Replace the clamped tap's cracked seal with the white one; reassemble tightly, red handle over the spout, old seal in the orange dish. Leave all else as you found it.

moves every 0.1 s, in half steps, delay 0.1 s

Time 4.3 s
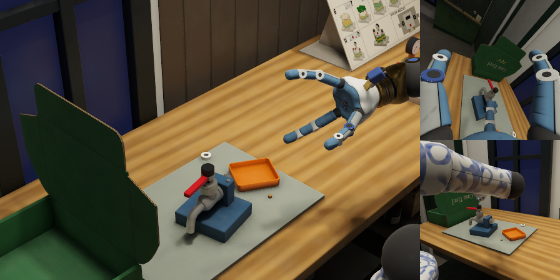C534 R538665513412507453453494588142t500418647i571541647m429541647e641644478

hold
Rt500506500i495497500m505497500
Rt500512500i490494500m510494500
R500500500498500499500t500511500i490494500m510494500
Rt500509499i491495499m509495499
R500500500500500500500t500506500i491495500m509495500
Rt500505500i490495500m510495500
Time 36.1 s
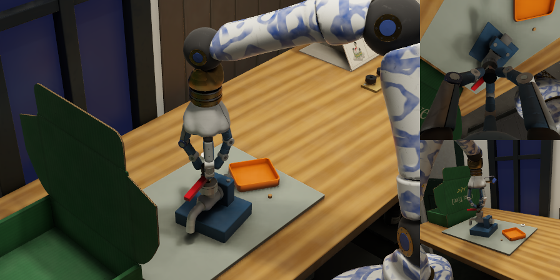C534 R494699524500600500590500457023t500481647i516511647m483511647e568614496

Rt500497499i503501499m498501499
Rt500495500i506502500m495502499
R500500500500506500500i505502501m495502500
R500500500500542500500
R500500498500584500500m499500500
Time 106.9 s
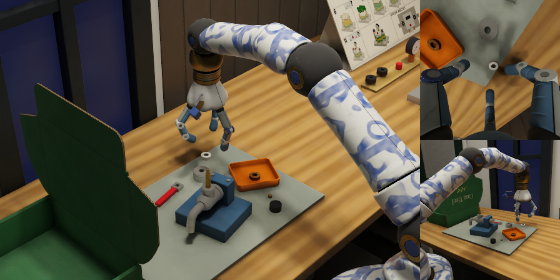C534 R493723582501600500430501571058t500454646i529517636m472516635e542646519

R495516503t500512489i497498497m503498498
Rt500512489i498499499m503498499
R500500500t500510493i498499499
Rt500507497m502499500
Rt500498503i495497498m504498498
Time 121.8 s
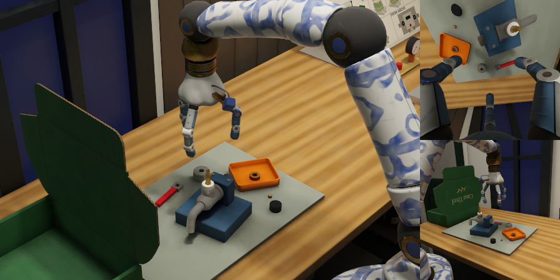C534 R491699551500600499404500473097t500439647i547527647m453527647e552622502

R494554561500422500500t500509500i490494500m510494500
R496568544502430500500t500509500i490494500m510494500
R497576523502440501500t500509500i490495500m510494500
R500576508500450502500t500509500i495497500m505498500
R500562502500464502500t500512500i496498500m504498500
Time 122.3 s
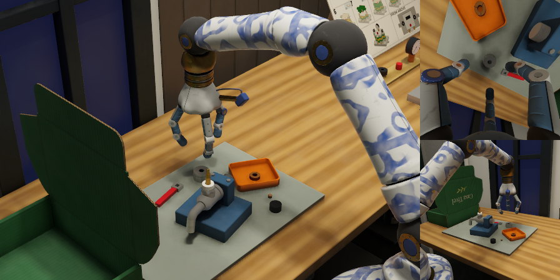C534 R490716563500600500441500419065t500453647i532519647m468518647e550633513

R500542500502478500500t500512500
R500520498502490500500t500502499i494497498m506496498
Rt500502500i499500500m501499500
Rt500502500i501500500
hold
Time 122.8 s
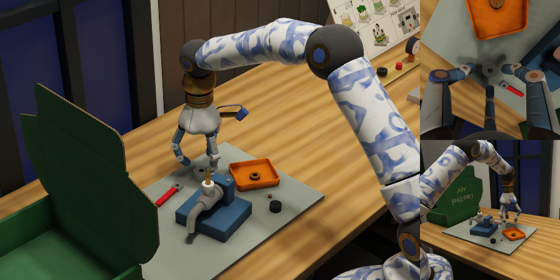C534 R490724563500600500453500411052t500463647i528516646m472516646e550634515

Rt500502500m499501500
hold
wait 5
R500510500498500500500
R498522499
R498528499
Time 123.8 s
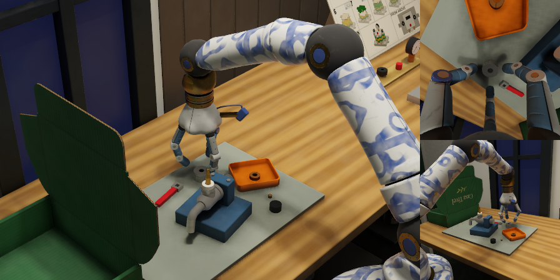C534 R490725563500600500453500412052t500466647i529517646m471517647e549635515

R498526499
R500524500
R500520500
R500512500
Rt500503500i498499500m502499500
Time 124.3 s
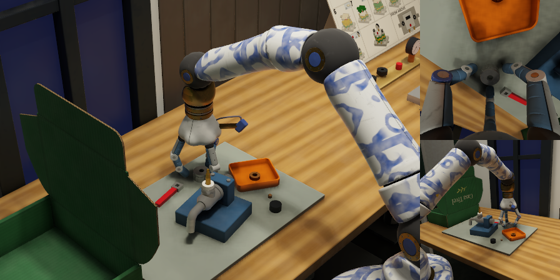C534 R489732563500600500453500412052t500466647i529517646m471517647e548637517

Rt500505500i496498500m504497500
R500498500500502500500t500505500
Rt500505500i496498500m504498500
Rt500505500i496498500m504498500
Rt500505500i496498500m504498500
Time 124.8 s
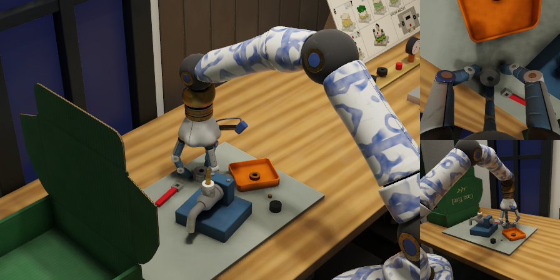C534 R489732563500600500452500412041t500472647i525514646m475514647e548637517

Rt500505500i496498500m504498500
Rt500501500i496498500m504498500
Rt500499500i501500500m504497500
Rt500508497i491494496m509494496
Rt500518492i481489490m519490490
R500498500i480489490m518490490
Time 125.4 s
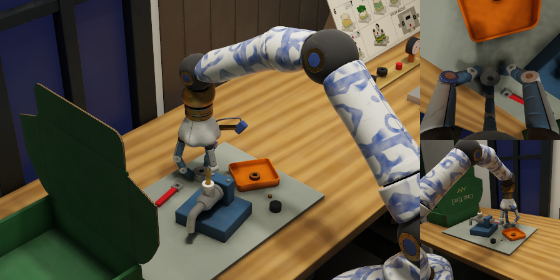C534 R489732563500600500452500412031t500477646i522512646m480511646e548637517

R500486500500498500500t500516493
R500470500500496500500
R500446500500486500500
R500424500500472500500t500516493i480488490m518489490
R501408498500462500500t500518492i477487488m521487488
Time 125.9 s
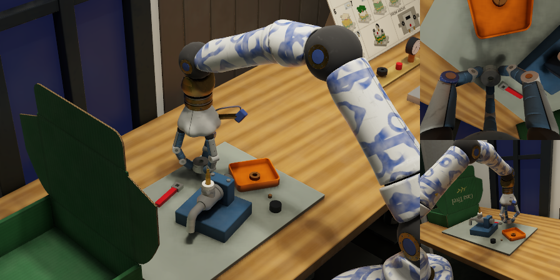C534 R489721563500600500463500407031t500477646i521512646m480512646e550634515

R502398491498454500500t500520491i475485486m523486486
R502400475498438500500t500521490i474485485m524485485
R506412454498424500500
R508434430500414500500
R509454414500408500500
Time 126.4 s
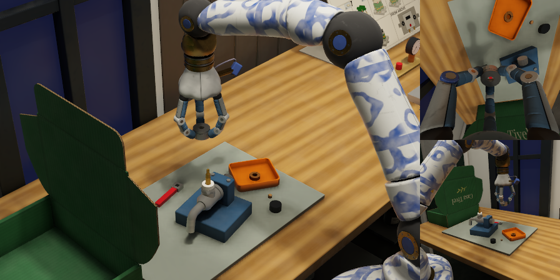C534 R491697553499600500525500403030t500478646i521513646m480511646e558623507

R509466406498406499500
R511474405498408499500
R509486414498422500500
R507498424498438500500e529482483
R506504445498454499500e531496511
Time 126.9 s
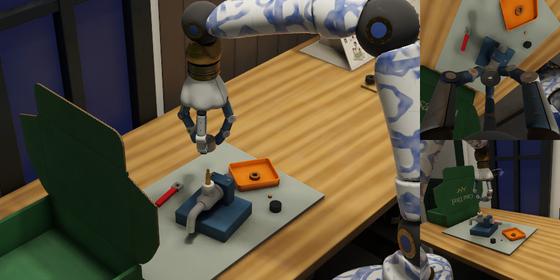C534 R493691529500600501586501449030t500478646i521513646m480511646e567614497

R504504464498470499500e526506525
R502502481498486500500e517506519
R501500494498496500500i475484485m525486484
hold
hold
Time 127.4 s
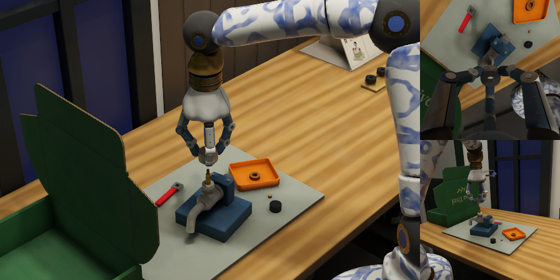C534 R494692524500600500592500462030t500477646i521512646m481511646e571615500

hold
hold
hold
R500512498e502506510
R499524496e505512521
R500530498e504516528
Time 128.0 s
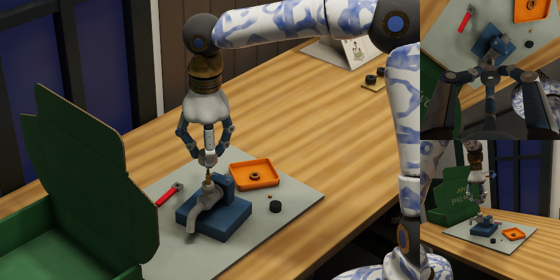C534 R494694523500600499592500462030t500477646i521512646m481511646e571616502

R500530500502498500500e504516528
R500530498e501512520
R500526498
R500524500
R500520500
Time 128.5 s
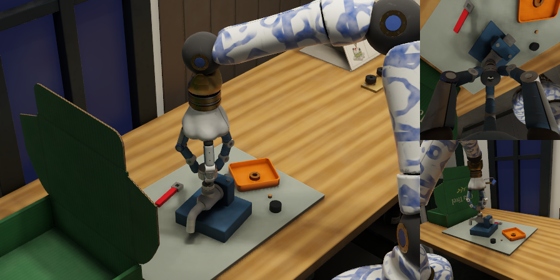C534 R494702523500600500593500462030t500477646i521512646m481511646e571619507

R498512500
R498504500
hold
R500500498
R501502498
R503502497
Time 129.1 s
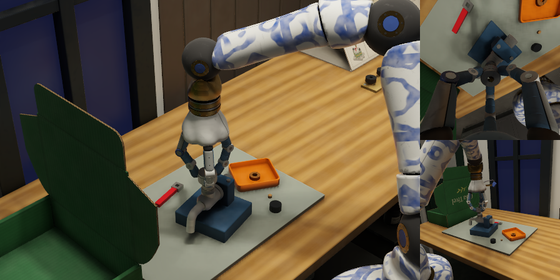C534 R494704523500600500593500462030t500477646i521512646m481512646e571619508

R502502500m523485485
R502500501
R501500504
R499500504
R498506500
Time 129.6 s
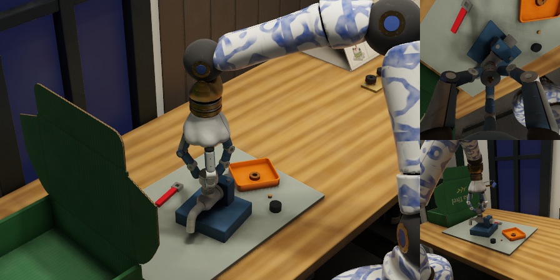C534 R494705524500600500593500462030t500477646i521512646m480511646e571619508

R498512499
hold
R498502500
R498502499
hold
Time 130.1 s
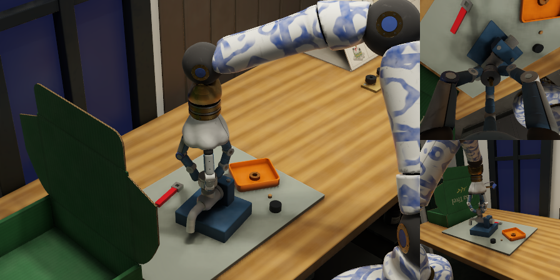C534 R494706523500600500593500462030t500478646i521512646m481511646e570620509

R500502498
R501504498
R504504499
R502504501
R501500504
R499500502
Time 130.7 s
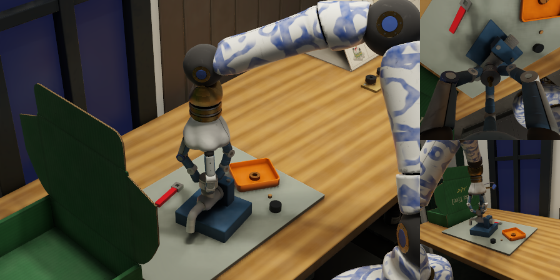C534 R494707523500600500593500462030t500477646i521512646m481511645e571620509

R498502500
R500506500
R500508500
R500508498
hold
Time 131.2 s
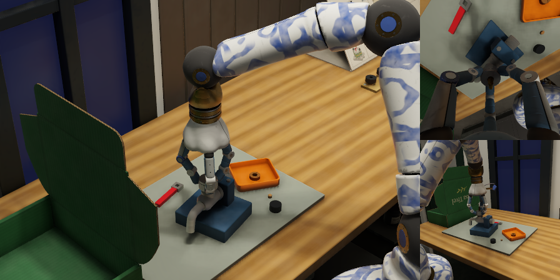C534 R494708523500600500593500462030t500477646i521512646m480511646e570620509

R500502500
hold
hold
R500502500500544500500t501524488i471482481m527483483
R500502500500588500500t501524487i470482480m528483482
R500502500500604500500t501525487
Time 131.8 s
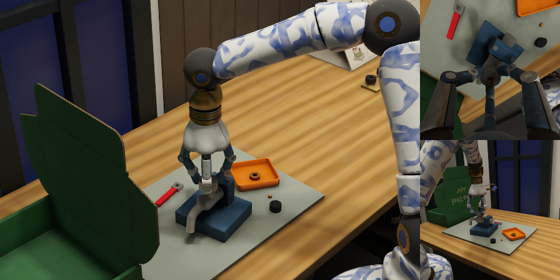C534 R494709523500600500576500435030t500477646i521512646m481511646e569619506

R500502500500606500500t501525487
R500502500500604500500
R500502498500604500500
R500500498502604500500
R501500498502604500500
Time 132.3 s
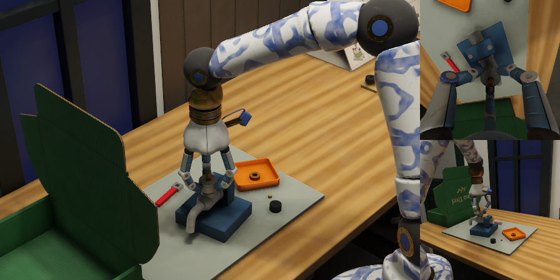C534 R494709524500600500487500401030t500478646i521512646m481511646e565615499

R501502498500604500500
R500502498500604500500
R500500498500604500500
R500500498502604501500
R499500496502604500500
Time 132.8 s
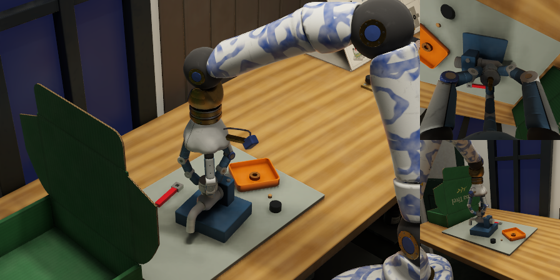C534 R494709524500600500410500457030t500477646i521512646m480511646e562613493

R499500496500604500500
R500500498500604500500
R499500496502604500500e494498491
R499500496502604500500
R497500497502604501500
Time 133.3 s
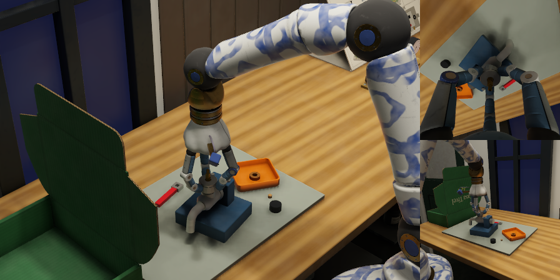C534 R494709524500600500414500552030t500478646i520512645m480511646e560613490

R497500497502606501500
R498500499500606500500
R498500499500604500500
R498500499502604500500
R498500499502602500500t501524487i472481481m529483480
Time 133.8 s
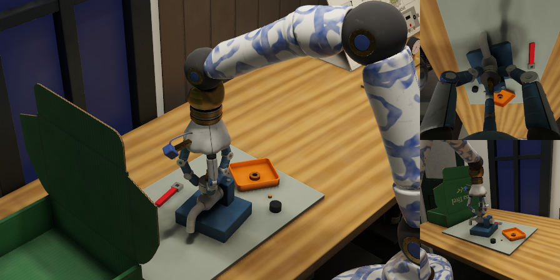C534 R494709524500600500497500600030t500478646i520512645m480511646e557612486

R498500499500604500500
R498500499502604500500
R498500499502604500500
R498500499502604500500
R498500499500604500500
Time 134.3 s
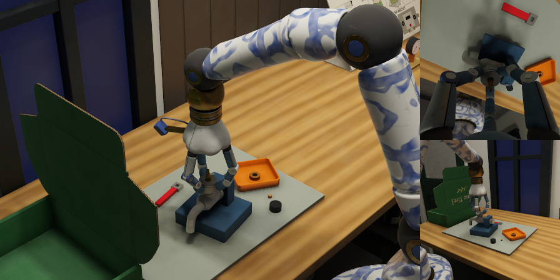C534 R494709524500600500582500558030t500478646i521512645m480512646e555612482

R500500498500604500500
R500500498502604500500
R500500498502604500500
R500500498500600500500e495502495
R500500498500580498500e489502490
